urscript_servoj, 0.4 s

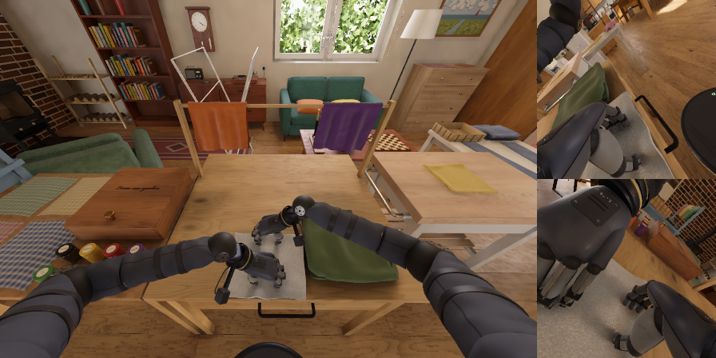R joints 51 27 -72 89 79 -55 -38, 479 2 819, 0 3 -100, 4 100 3, 48, tips 15 15 124, 21 78 125, 4 78 125, -13 79 122, -27 81 110. L joints 43 38 -77 116 64 -54 -23, 340 8 820, 0 -3 -100, 4 100 -3, 48, tips 15 -15 124, 21 -78 126, 4 -78 125, -13 -79 121, -28 -81 109. Torso joints 719. Base. Head 0 41. Camera 132 0 1438, 75 0 -66, 0 -100 0
servoj([0.8942, 0.4784, -1.2616, 1.5603, 1.3748, -0.9610, -0.6609]) # right
rq_move(128) # right
set_thumb([0.015, 0.015, 0.124]) # right
set_index([0.021, 0.078, 0.125]) # right
set_middle([0.004, 0.078, 0.125]) # right
set_ring([-0.013, 0.079, 0.122]) # right
set_little([-0.027, 0.081, 0.110]) # right
servoj([0.7525, 0.6560, -1.3422, 2.0250, 1.1223, -0.9395, -0.4033]) # left
rq_move(128) # left
set_thumb([0.015, -0.015, 0.124]) # left
set_index([0.021, -0.078, 0.126]) # left
set_middle([0.004, -0.078, 0.125]) # left
set_ring([-0.013, -0.079, 0.121]) # left
set_little([-0.028, -0.081, 0.109]) # left
set_torso([0.719])
set_base([0.000, 0.000, 0.0000])
set_head([0.0000, 0.7221])

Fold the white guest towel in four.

servoj([0.8900, 0.4747, -1.2636, 1.5477, 1.3776, -0.9595, -0.6707]) # right
rq_move(140) # right
set_thumb([0.015, 0.019, 0.125]) # right
set_index([0.021, 0.073, 0.126]) # right
set_middle([0.004, 0.074, 0.125]) # right
set_ring([-0.013, 0.074, 0.122]) # right
set_little([-0.027, 0.079, 0.110]) # right
servoj([0.7484, 0.6559, -1.3452, 2.0148, 1.1247, -0.9338, -0.4129]) # left
rq_move(141) # left
set_thumb([0.015, -0.020, 0.124]) # left
set_index([0.021, -0.074, 0.126]) # left
set_middle([0.004, -0.074, 0.125]) # left
set_ring([-0.013, -0.075, 0.121]) # left
set_little([-0.028, -0.076, 0.109]) # left
set_torso([0.718])
